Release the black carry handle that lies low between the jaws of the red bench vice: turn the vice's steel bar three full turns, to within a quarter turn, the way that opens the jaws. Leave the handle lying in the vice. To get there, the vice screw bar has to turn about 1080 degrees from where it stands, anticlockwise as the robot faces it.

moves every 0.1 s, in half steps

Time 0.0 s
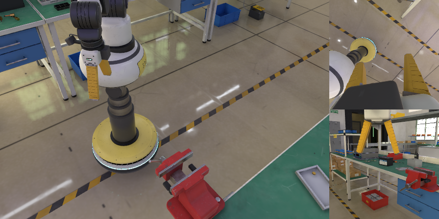C546 R449643418500600500485500401111e447520507

hold
R500504500
R500512500e500512500
R500524500e500526502
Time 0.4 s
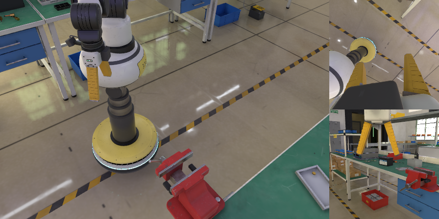C546 R449645418500600500485500401111e447521506

R500536500e500538502
R500546500e500542496
R500554500e500544490
R500550500e500544494
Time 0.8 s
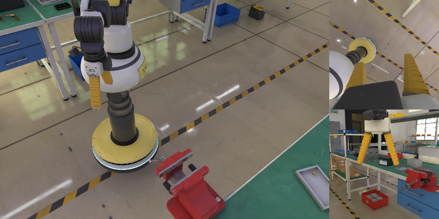C546 R449655418500600500485500401111e447529505

R500544500e500544500
R500542500e500544502
R500542500e500542502
R500544500e500542500
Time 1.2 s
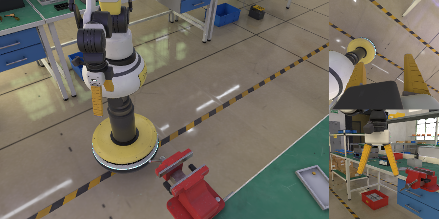C546 R449663418500600500485500401111e447538505

R500538500e500540502
R500540500e500542502
R500540500e500542502
R500542500e500542502
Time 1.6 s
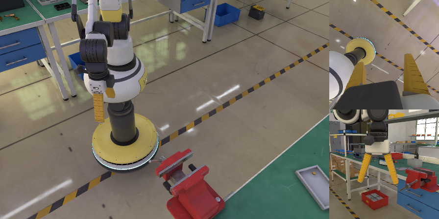C546 R449673418500600500485500401111e447547505

R500542500e500542500
R500540500e500542502
R500544500e500544500
R500542500e500544502
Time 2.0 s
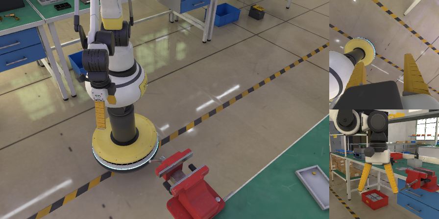C546 R449682418500600500485500401111e447556505

R500534500e500542508
R500522500e500532510
hold
hold
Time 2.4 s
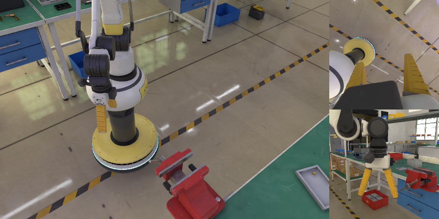C546 R449685418500600500485500401111e447562507

hold
hold
hold
R512500498500504496500
R526496495500506490500
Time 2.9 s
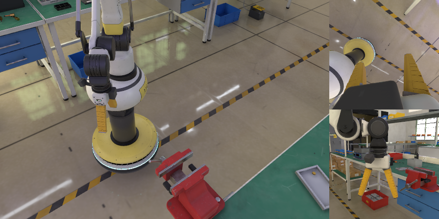C546 R449685418501600500484500401111e447562506

R544494493498512484500
R560492491497516478500
R574492488497520472500
R584490484497522468500
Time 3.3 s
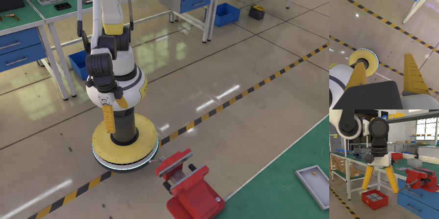C546 R461684415515599497474501404111e447562507

R584488484497522466500
R586488484497522466500
R586488484495522466500
R586488484495522466500
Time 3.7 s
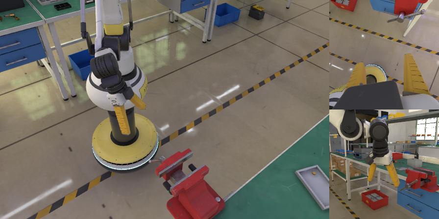C546 R479681412536593491460506409111e448562506

R584486486495522464500
R586486484497524464500
R586486484497522466500
R584488484497522466500
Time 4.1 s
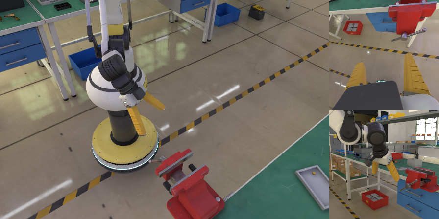C546 R494679408552584482449514415111e449563504

R578488484495522468500
R568490488495518472500
R552492491497514478500
R536494493498510484500
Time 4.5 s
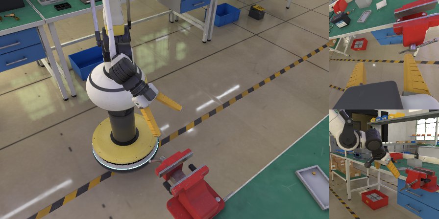C546 R511677405565570471440523423111e451563501

R516496498
R506498500
R500500498500500498500
hold
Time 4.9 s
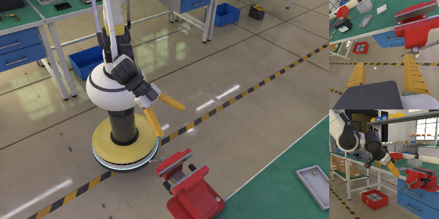C546 R513676404567568469439525424111e451564500

hold
R514508496
R532516489
R552532479
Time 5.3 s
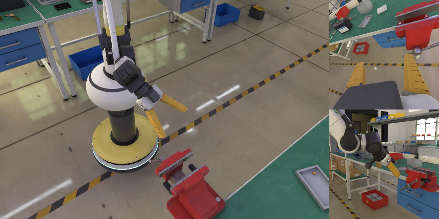C546 R516678403567567469440525424111e453564497

R563546474
R563564474500502500500
R550576479
R522578485
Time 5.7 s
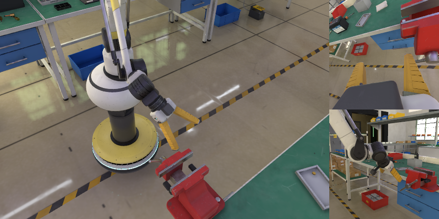C546 R527688398567567468439525425111e461571481

R498574486
R471566479
R455558469
R435546456
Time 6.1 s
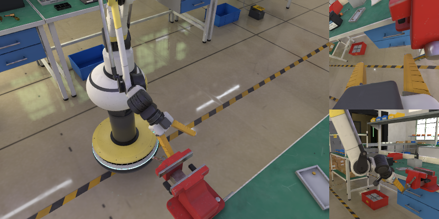C546 R524704394567567468439525425110e464580467

R423528446
R419500444
R423476446
R433448456
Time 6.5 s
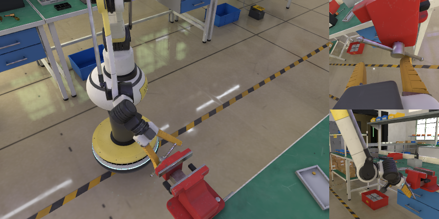C546 R511706385567567469440525424109e456582462

R455430469
R488416490
R512412510
R541418529
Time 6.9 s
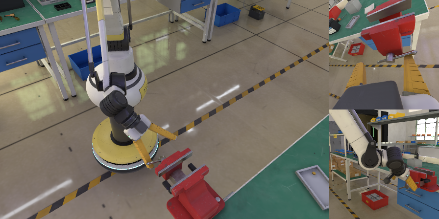C546 R505690382567568469439526425111e453574474

R561430545
R575456552
R583482556
R579516556
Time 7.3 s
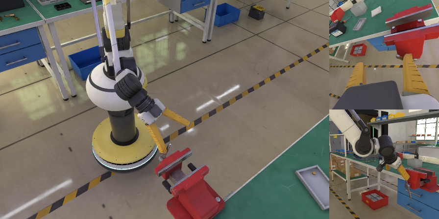C546 R518681391566568468438526426111e456568486

R569548546
R545572531
R522586515
R492592494
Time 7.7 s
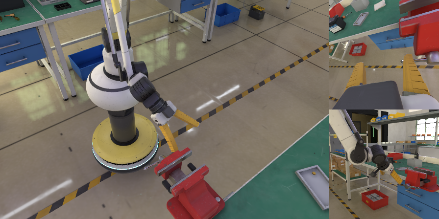C546 R527692398566568466437523426111e463573478

R465584475
R441564459
R427540450
R421512444
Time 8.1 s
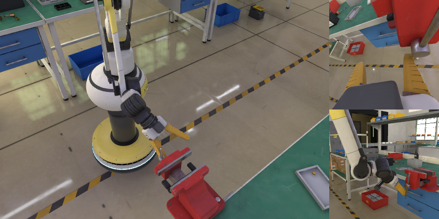C546 R519706392567567467439524425110e461582464

R423486444
R429458452
R443436461
R476422483
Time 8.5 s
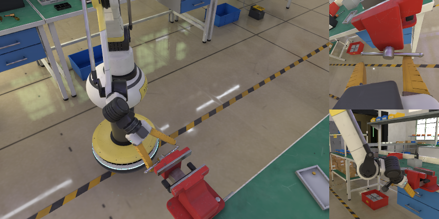C546 R504700383567567469439525425110e453579466

R502414502
R531414523
R555424539
R571448550
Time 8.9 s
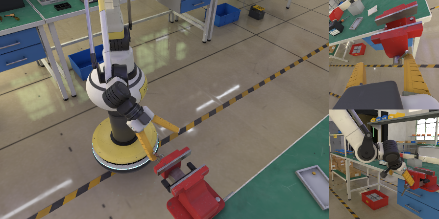C546 R508684386567568469438526426111e453570481

R581472556
R579506556
R575536552
R555566539
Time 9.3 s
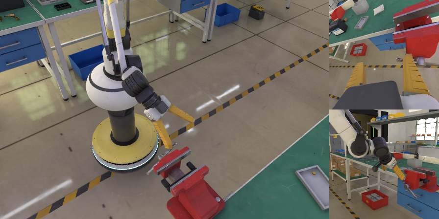C546 R523684396566568467437524426111e458568487

R531584523
R500590500
R476588483
R449572463
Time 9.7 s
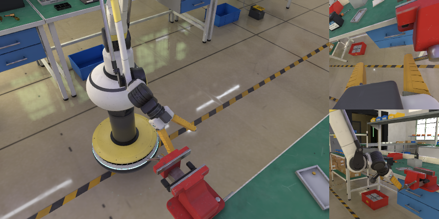C546 R524701398566567467438524425111e463577472

R431552452
R421524444
R421496444
R427466450
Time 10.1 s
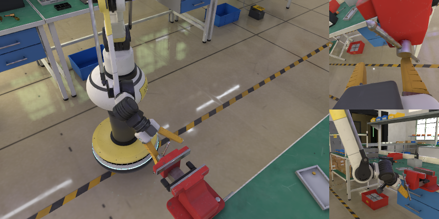C546 R511707388567567468440525424108e457582462

R435444458
R463428475
R492414494
R522412515
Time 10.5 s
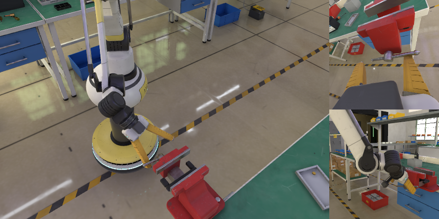C546 R502693384567567469439526425111e452575472

R547420533
R567442544
R579462552
R579494556
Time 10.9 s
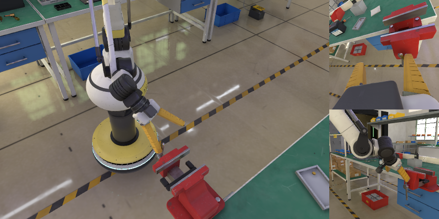C546 R513682391566568468438526426111e454568487

R579522556
R563556543
R541574527
R514578510
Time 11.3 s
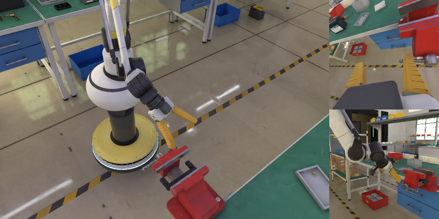C546 R525691400566568466437524426111e460570483

R496566500
R482530504
R478490519
R469454537
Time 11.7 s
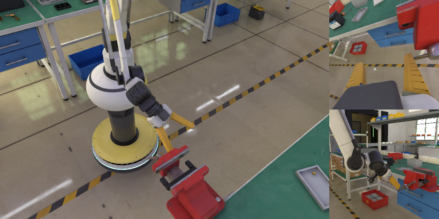C546 R523697402567567468439525425111e461573477

R461436549
R457430553
R459432553
R469448541
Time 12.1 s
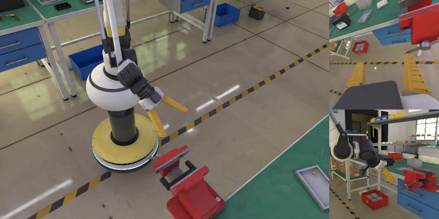C546 R515684412567568468439525425111e453564497

R479464529
R490482512
R496492504
hold
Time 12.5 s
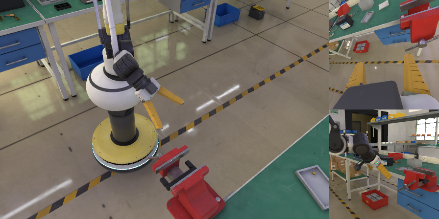C546 R512679416567567468439525425111e450562506

R500500500
hold
hold
hold
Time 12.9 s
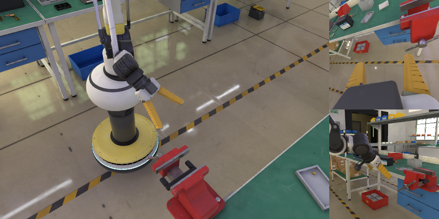C546 R512679416567567468439525425111e450562506

hold
hold
hold
hold
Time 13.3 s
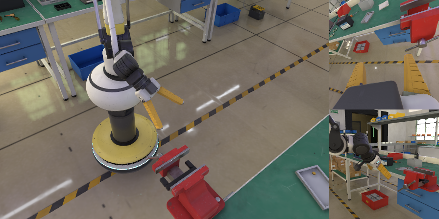C546 R512679416567567468439525425111e450562506

done
